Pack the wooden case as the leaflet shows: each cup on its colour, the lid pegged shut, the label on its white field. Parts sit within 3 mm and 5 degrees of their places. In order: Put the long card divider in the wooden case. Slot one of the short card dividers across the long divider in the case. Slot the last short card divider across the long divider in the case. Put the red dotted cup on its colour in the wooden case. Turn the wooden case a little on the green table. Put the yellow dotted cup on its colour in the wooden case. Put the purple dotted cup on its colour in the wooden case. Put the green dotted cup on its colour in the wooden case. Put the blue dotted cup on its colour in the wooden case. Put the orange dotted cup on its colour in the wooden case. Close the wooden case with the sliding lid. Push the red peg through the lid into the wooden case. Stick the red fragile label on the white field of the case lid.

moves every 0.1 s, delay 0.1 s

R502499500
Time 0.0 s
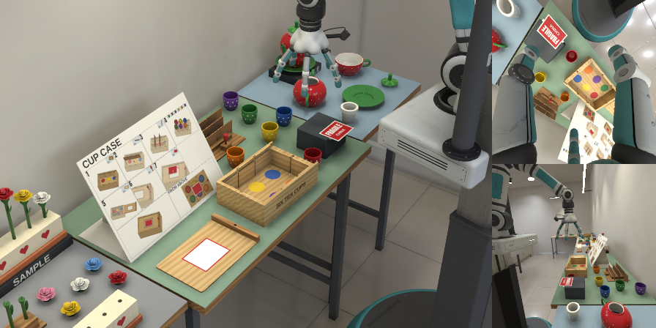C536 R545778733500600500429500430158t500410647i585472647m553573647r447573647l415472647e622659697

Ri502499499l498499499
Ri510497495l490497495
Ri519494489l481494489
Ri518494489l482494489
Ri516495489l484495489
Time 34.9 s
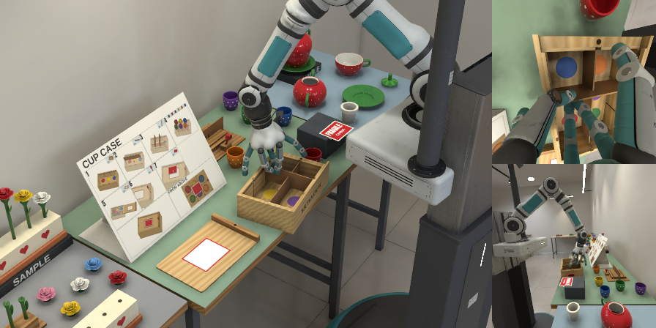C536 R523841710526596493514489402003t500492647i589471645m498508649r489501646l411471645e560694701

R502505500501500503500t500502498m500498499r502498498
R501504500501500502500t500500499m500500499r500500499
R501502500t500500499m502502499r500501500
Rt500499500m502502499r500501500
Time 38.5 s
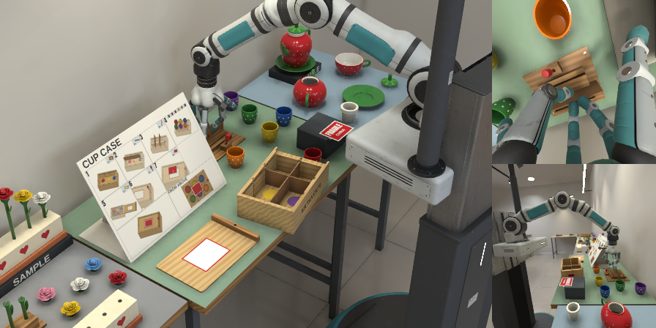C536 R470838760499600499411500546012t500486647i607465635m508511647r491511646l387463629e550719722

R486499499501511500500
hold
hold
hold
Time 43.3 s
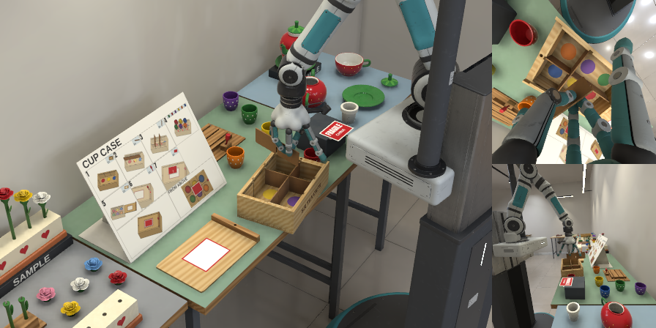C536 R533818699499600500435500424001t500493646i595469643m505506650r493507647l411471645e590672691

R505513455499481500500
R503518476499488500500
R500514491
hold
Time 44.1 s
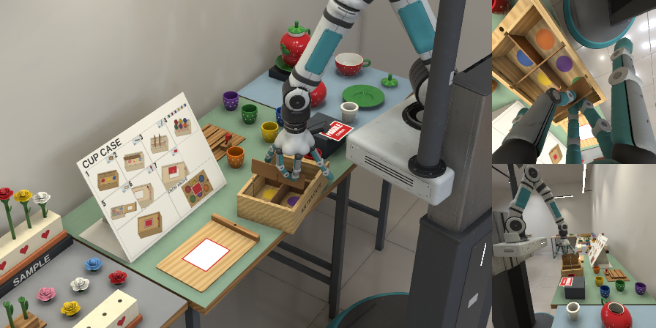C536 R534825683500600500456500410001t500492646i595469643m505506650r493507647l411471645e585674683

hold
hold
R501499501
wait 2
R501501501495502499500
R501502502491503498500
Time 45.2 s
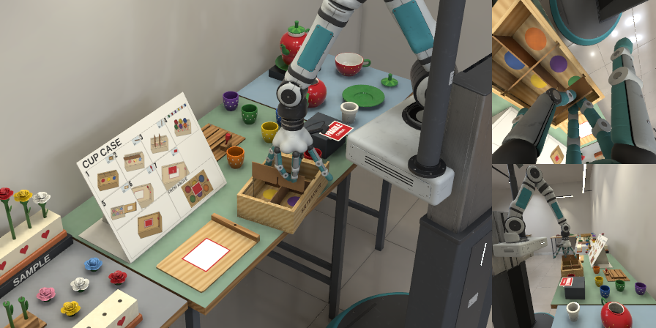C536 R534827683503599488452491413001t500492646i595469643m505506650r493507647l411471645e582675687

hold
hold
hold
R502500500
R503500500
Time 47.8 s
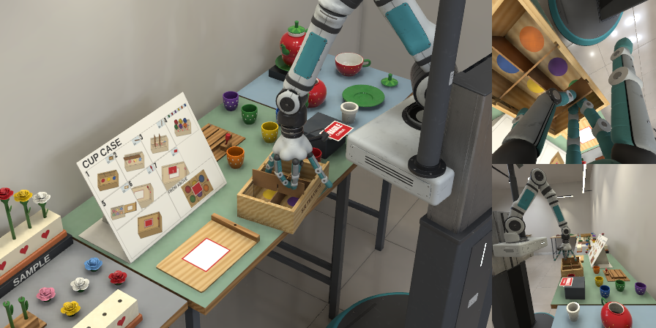C536 R534833683503599488452491413001t500492646i595469643m505506650r493507647l411471645e576679688

R501512500
R500513500
R501513500
R501512501
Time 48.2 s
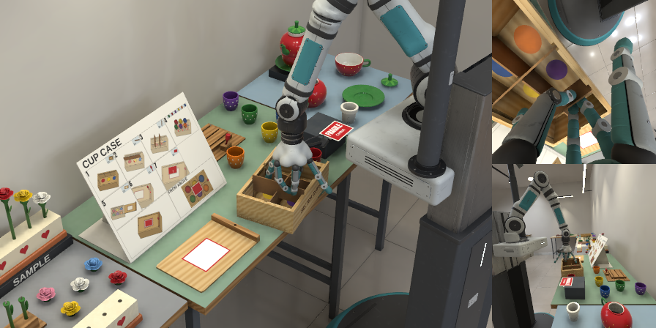C536 R534838683503599488452491413001t500492646i595469643m505506650r493507647l411471645e571682688

R502511500
R501509500
R501506500t501505498i504499497m494492495r505495497
R501503500t500502499i501500499m498497498r502498499
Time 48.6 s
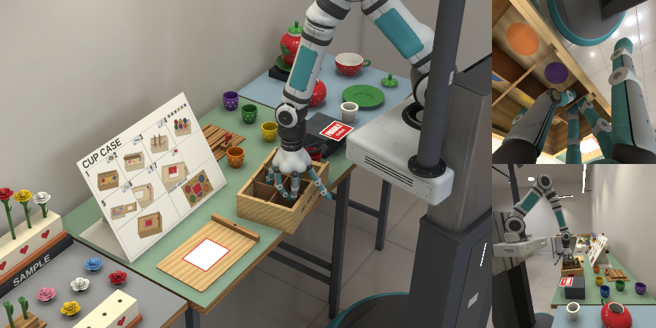C536 R534844683503599488452491413001t500492646i595469643m505506650r493507647l411471645e566685688

R502502500t500499500i501500500m500500499r500500499
Rm501501498r500500499
Rr499501499
Rt500499500m501501499
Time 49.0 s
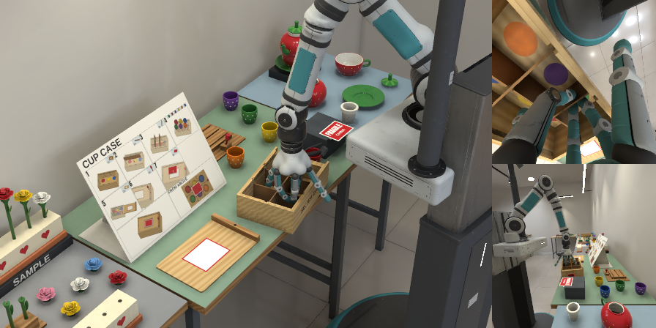C536 R534845683503599488452491413004t500491647i594470644m506507650r493508647l411471645e565686688

Rt500496500i504499498m502503499r498502500l496499498
Rt500495499i503499498m502504499r498502500
R501498500t500496500i505498497m502504499r499502500l493498496
R501496500t500499500i506498496r500501500l488496492
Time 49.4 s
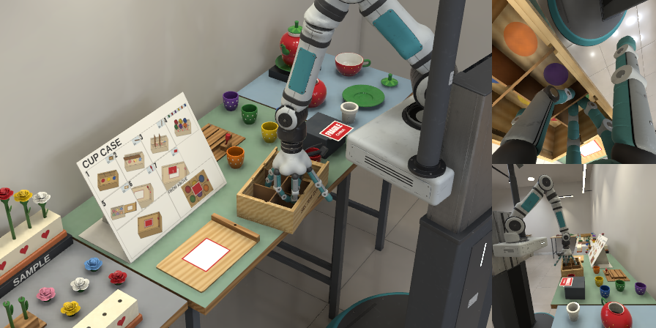C536 R534845683503599488452491413009t500488646i597469642m508510648r491510647l408471644e565686688

R501492500i511496491m500501499r501501500l485495490
R502487500i508497494l486495490
R502480500i505498496l490496492
R501475500i509497492l494498495
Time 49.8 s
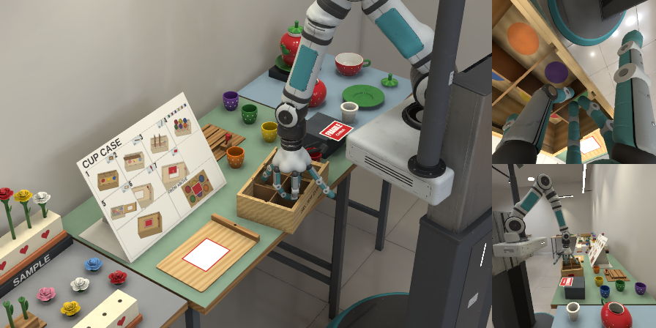C536 R534842683503599488452491413012t500487646i603466637m509512647r491511646l394466635e568684688

R501479500t500499500
hold
R501498500
hold
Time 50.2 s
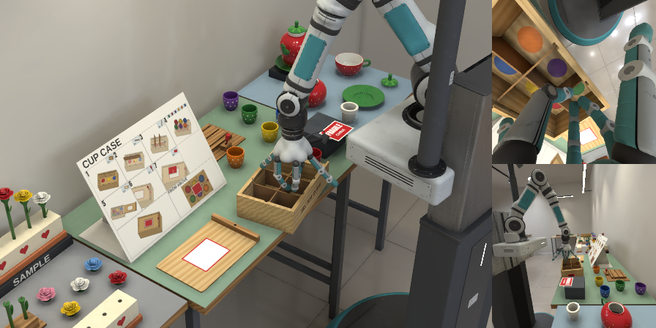C536 R534834683503599488452491413012t500486646i609464633m508512646r492511646l388464630e575679688

Ri504499496
hold
R502501501501500500500
R502508500506498502500
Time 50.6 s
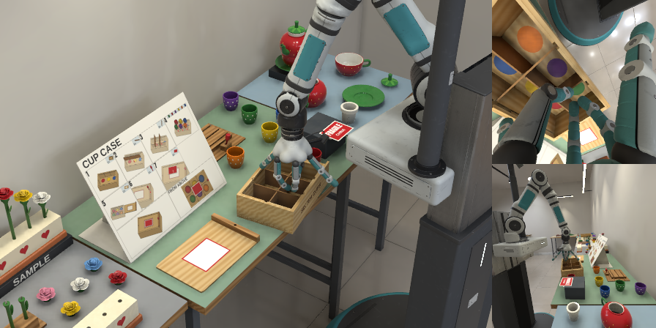C536 R534834683503599488452491413013t500486646i610464632m508512646r492511646l388464630e575679688

R501516498509497503500
R501517497508497503500
R501515498505498502500
R501510500503499501500
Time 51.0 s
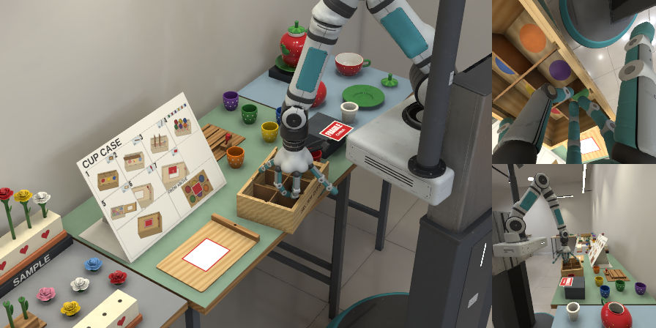C536 R534841683500600498455499411013t500486646i610464632m508512646r492511646l388464630e570682684

R501505500
R500502498l501500501
R498501495
R497500493l502501502
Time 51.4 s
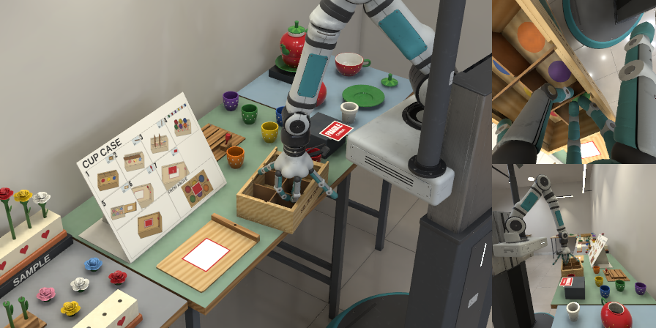C536 R534843682499600501456500410013t500486646i610464632m508512646r492511646l386462627e568684683

R497500492
R497500492t500502500
R497500493m500499500l503502503
Rt500505498
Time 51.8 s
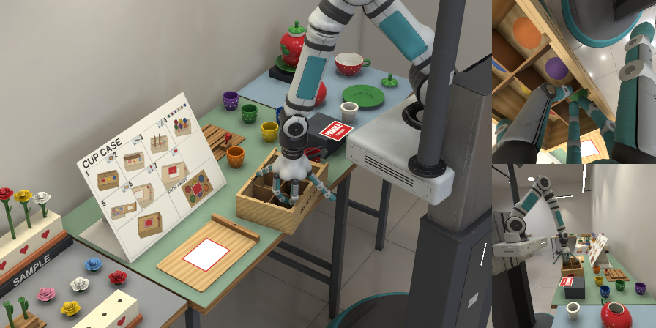C536 R533843679499600501455500410015t500481648i610464632m508512646r492511646l386462627e568684681

R500498498t500507497l503502503
R501494500t500509496l503502504
R501488501t500509496
R501480501t500509496l501500501
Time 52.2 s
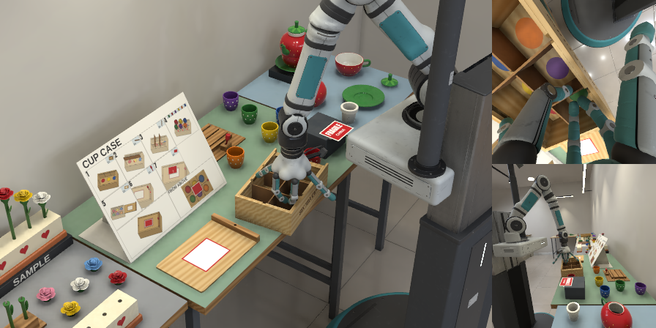C536 R532842679500600501456500410013t500484648i610464632m508511646r492511646l388464630e568684681

R501477500l499499499
R501484500t500504498
Rt500497501
Rt500495502
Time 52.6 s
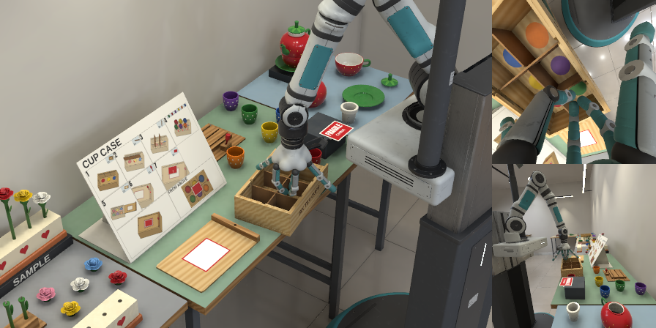C536 R532835679499600500456500410009t500491644i610464632m508511646r492511646l388464630e575679681

hold
hold
R502499503m500501500
R507499517t500499500m501501500r500501500
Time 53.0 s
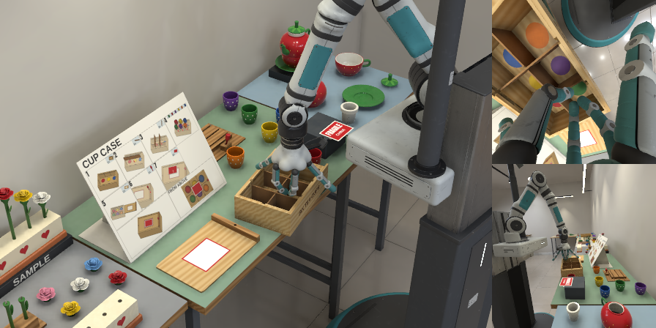C536 R532835679500600500456500410012t500486646i610464632m508511646r492511646l387463629e575679681

R512500533
R516500548
R519500557
R520501561
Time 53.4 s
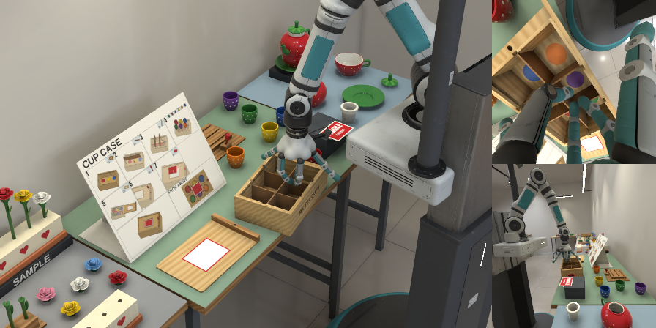C536 R537835694500600500456499410013t500485646i610464632m509512646r492512646l387463629e576678688

R520502561500499499500
R521503561
R520504559
R516505547
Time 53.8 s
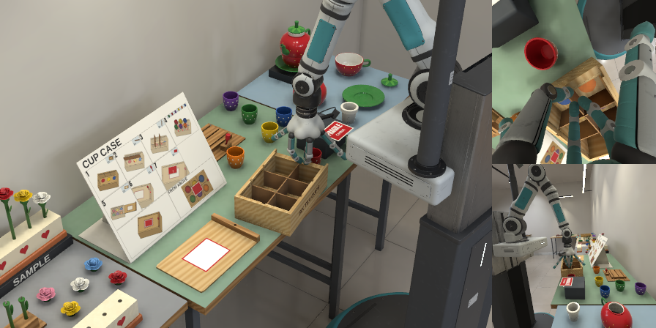C536 R545836720500600499456499410014t500485646i610464632m509512646r492512646l387463629e579679703

R511506531
R506504515
R503501505
hold
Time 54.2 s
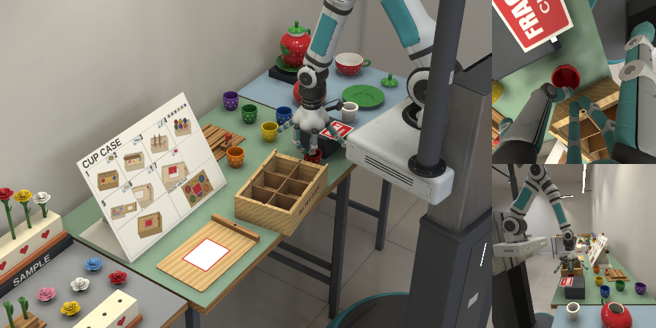C536 R549838731500600499457499410014t500485646i610464632m509512646r492512646l387463629e580681711

hold
hold
hold
R500499500
hold
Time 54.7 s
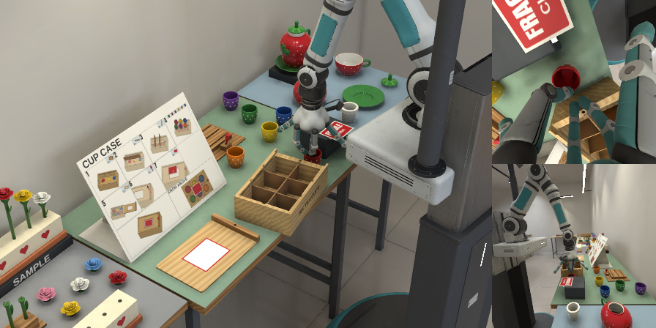C536 R549838731501600499457500410014t500485646i610464632m509512646r492512646l387463629e580681711

hold
hold
R502507500501499501500
R503514500
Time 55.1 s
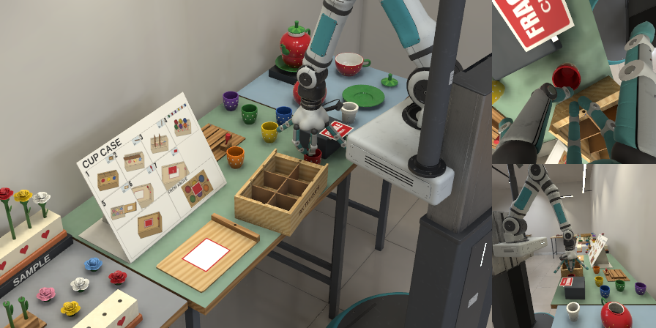C536 R548838731500600500457500410014t500485646i610464632m509512646r492512646l387463629e580681711

R503515499
R502512500
R502508500
R502504500t500501500i503499497m499499500r501499500
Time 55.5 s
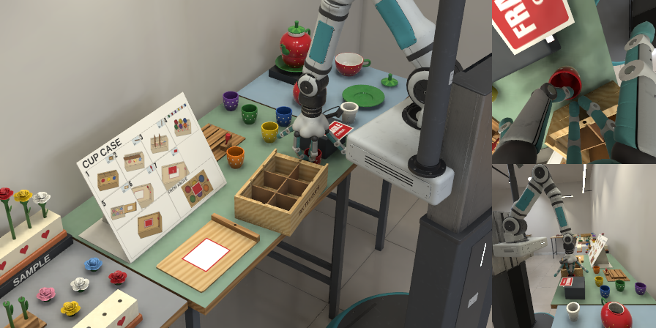C536 R549845731500600500457500410014t500485646i610464632m509512646r492512646l387463629e576685714

R501502500t500504500m497497500r502496500
R501501500
Rt500504500m497496500r503496500
Rt500504500m497496500r503496500
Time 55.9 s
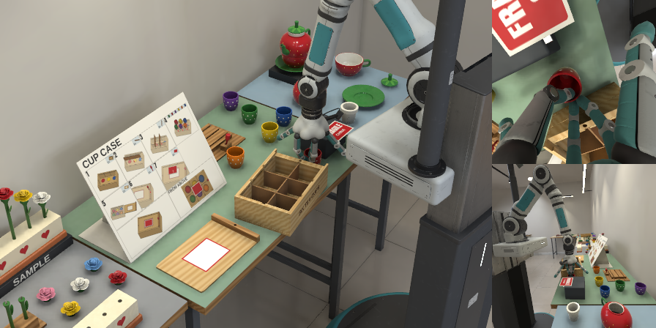C536 R549846731500600500457500410008t500489646i610464632m507510647r493509647l387463629e575686715

Rt500504500m497496500r504495500
Rt500505500m495495501r505494501
Rt500502499r504495500
R501499500t500505496i501500499m495495495r505495494l502501502
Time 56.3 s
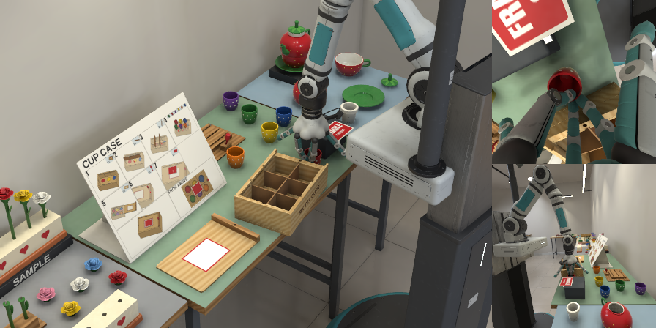C536 R549846731500600500457500410003t500492647i610464632m507507650r494507650l387463629e575686715

R501497500t500509494i497501502m493493492r507492491l505502504
R501492500t500511493i494502505m493492491r508492491l507502506
R502487500t500511493i494502505m492491492r509491492l506502505
R502483500t500510494i496501503l506502505
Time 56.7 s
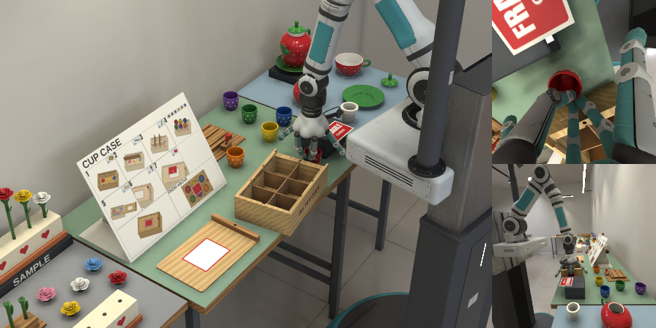C536 R549844731500600500457500410001t500492646i604466637m506507647r494506648l393465634e576685714

R501481500l506502505
R501486500i498500501l506502504
Rl506502504
Ri497501502l503501502
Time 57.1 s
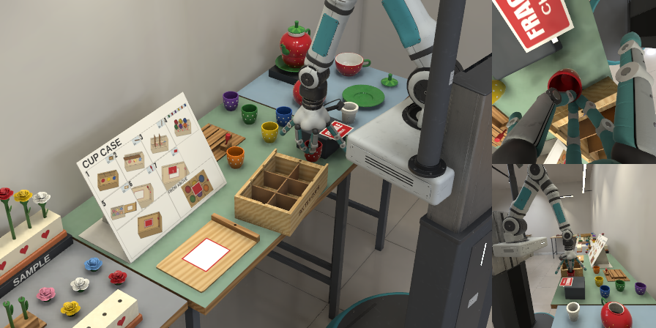C536 R549838731500600500457500410001t500493646i600467640m506507647r494507648l400467640e581680711

Ri496501502l504501503
R501498500500502500500
R501491500500509500500t500510494i497501502l502501501
R500483499500519500500i496502502l498499498
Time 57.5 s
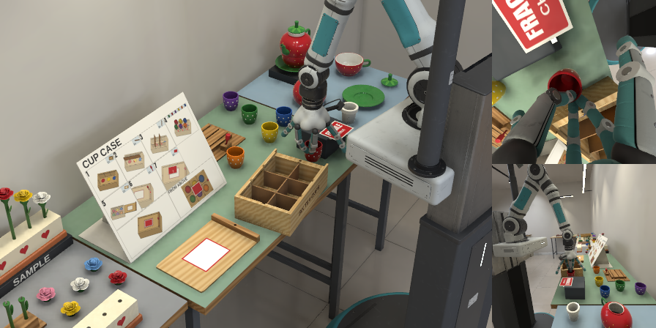C536 R549838731500600500455500411001t500493646i596468642m506507647r494507648l403468642e581680711

R498478495499530501500
R495478491499537501500
R492480488499540500500i497501501m492491493
R490483486499541500500
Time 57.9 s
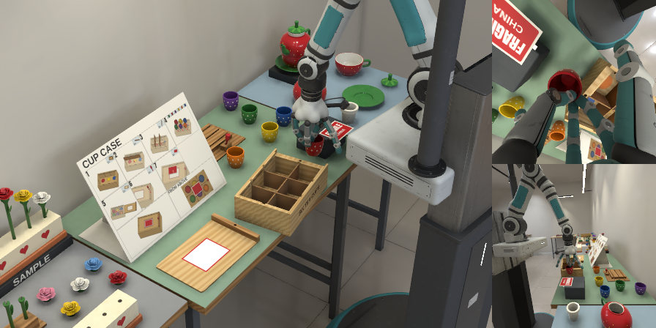C536 R547829729499600500420499440001t500493646i592470644m506507647r494507648l406469643e587676706

R489486484499542500500i497501501
R488489482499542501500
R488492481499541501500
R487493481499541501500
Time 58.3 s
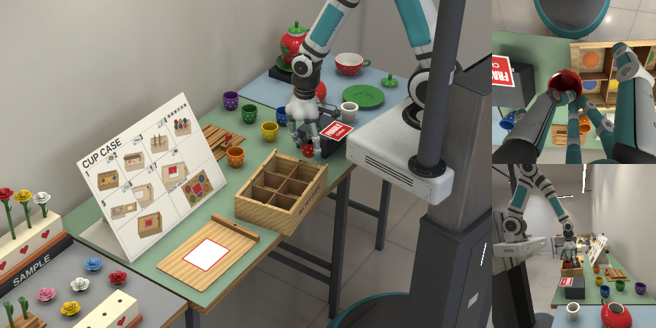C536 R542824721498600500400498496001t500493646i589471645m506507647r494507648l406469643e589673700

R486494481499542501500
R487496480500542501500
R487497480500541501500
R486498480500541501500
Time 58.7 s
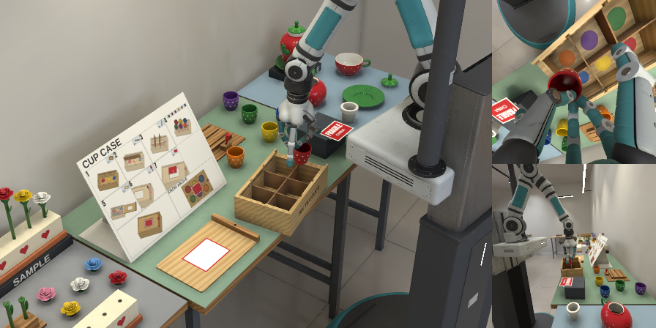C536 R536822713497600501416497554001t500493646i589471645m506507647r494507648l406469643e589673696

R486498480500542501500t500511494m492492494r508491493
R487499480500542501500
R487499480500541502500
R486499480500541502500
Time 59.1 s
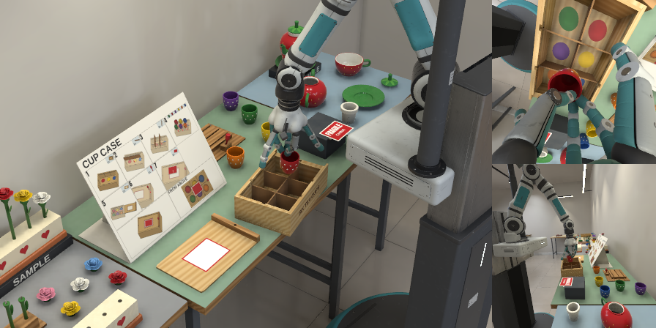C536 R529822704497600503462496592001t500493646i589471645m506507648r494507648l406469643e586674692

R486500479500542501500
R486501480500542500500
R486501480500541501500
R486501480501541501500
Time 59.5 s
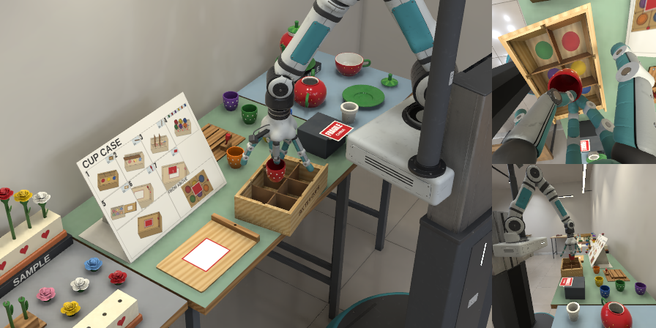C536 R523822696499600505522495598001t500493646i589471645m506507648r494507648l406469643e582675688

R486502480501542500500
R486503481500542500500
R487506481500541501500
R488508483500540501500
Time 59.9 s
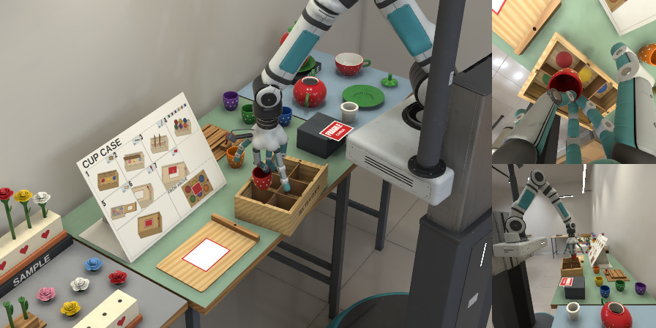C536 R516824687502600506573494568001t500493646i589471645m506507648r494507648l406469643e576678684

R492509488500532500500
R496508493500522500500
R500504498500512500500
R501500500
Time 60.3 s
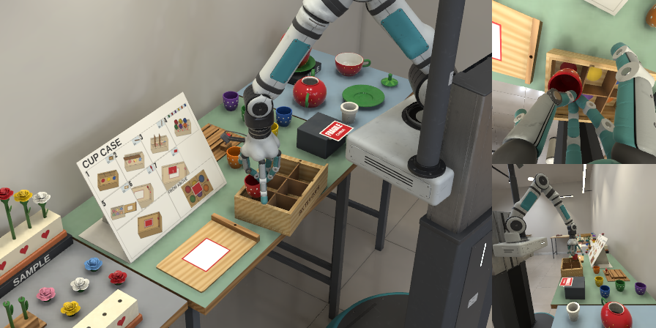C536 R513828683505600505595494532001t500493646i589471645m506507648r494507648l406469643e570682682

hold
R501499500
hold
R501501500498500499500
R502503500497501498500
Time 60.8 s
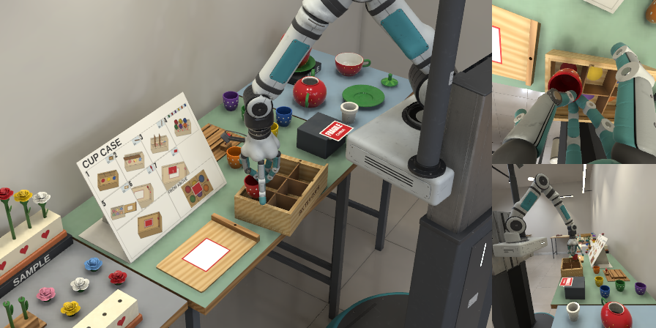C536 R513828683505600505595494531001t500493646i589471645m506507648r494507648l406469643e570683682

R502509501
R502516500499500500500
R502520500
R501520500
